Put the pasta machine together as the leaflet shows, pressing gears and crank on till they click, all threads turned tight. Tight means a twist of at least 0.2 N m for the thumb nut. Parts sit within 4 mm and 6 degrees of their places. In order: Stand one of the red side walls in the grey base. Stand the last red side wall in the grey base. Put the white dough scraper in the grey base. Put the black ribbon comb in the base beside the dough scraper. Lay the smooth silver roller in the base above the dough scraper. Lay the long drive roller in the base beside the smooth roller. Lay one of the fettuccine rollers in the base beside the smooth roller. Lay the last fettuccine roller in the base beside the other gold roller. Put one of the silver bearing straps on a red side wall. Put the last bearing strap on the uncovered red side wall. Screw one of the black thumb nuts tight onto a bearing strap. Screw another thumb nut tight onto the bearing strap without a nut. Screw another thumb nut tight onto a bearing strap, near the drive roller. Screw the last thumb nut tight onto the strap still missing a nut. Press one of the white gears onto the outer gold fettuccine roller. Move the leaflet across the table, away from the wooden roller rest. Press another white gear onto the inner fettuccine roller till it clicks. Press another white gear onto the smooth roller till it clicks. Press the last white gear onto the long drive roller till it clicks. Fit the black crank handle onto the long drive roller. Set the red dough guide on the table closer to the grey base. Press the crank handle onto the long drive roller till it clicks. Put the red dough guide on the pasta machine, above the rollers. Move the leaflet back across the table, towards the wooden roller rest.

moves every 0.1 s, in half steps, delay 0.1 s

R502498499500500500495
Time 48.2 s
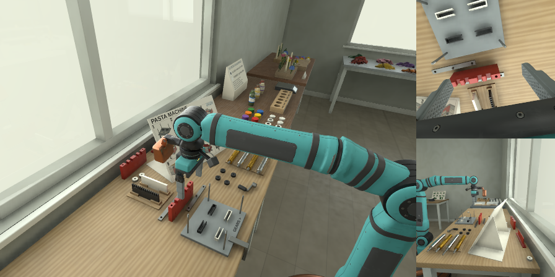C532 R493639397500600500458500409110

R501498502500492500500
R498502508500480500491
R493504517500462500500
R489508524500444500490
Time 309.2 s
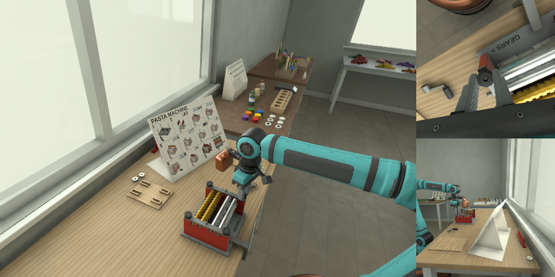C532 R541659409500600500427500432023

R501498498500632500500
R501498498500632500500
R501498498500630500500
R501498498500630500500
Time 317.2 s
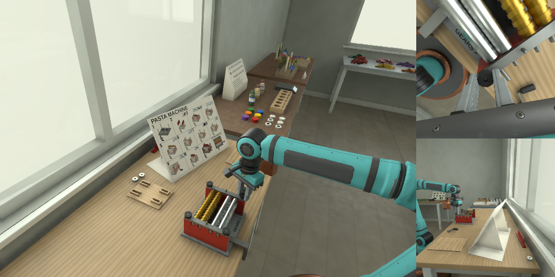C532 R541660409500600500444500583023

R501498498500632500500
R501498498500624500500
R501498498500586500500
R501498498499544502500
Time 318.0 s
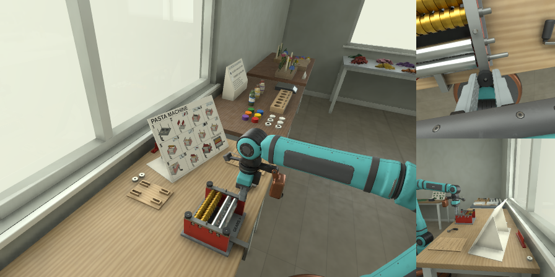C532 R541660408500600500539500592023

R501498498500462500500
R501498498500424500500
R501498498500396500500
R502498499500376500500
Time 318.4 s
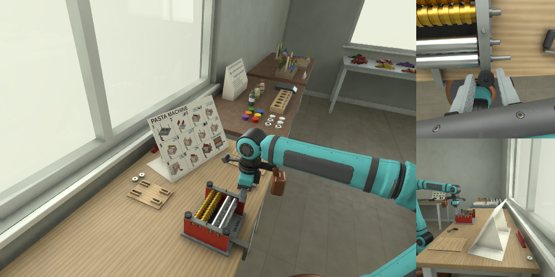C532 R541660408500600500519500598034

R502498499500370500500
R502498499500368500500
R501498498500368500500
R501498498500368500500
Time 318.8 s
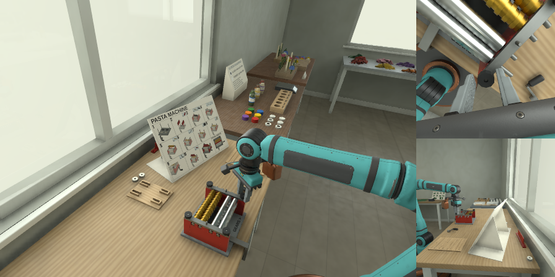C532 R541660408500600500445500583034

R502498499500368500500
R502498499500368500500
R502498501500370500500
R500498500499370502500
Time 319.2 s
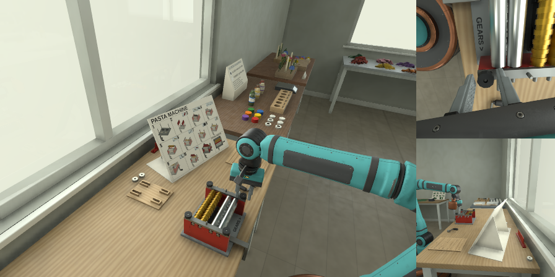C532 R541660408501600500401501517034

R502498501499370502500
R502498499499368502500
R502498499500368500500
R502498499500368500500
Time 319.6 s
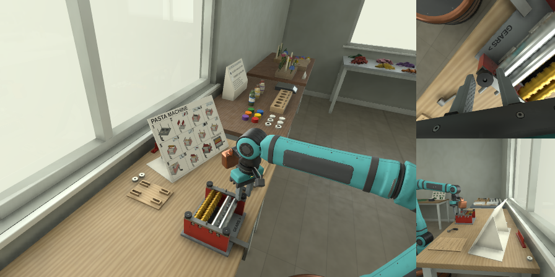C532 R541660408500600500419500441034

R502498499500368500500
R502498499500368500500
R501498498500370500500
R500498500500370500500
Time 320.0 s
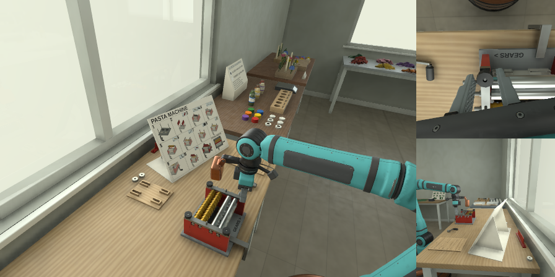C532 R541660408500600500488500401034

R502498501498370499500
R502498501498368499500
R502498499498368499500
R501498498500368500500
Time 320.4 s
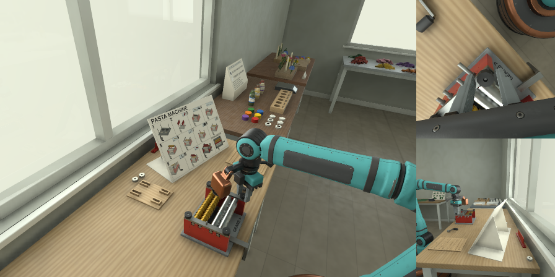C532 R541660408500600500563500422034

R502498499500376500500
R502498499500412500500
R502498499500454500466
hold
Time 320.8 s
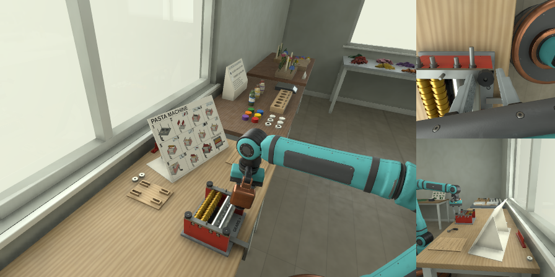C532 R541660408500600500599500486034

R500498500500504500500
R500498500500542500500
R500498500500584500500
R500498500500614500500
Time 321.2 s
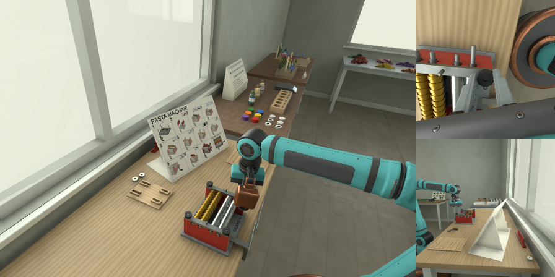C532 R541660408500600500599500486024

R500498500500626500500
R502498499500626500500
R502498499500628500500
R502498499500626500500
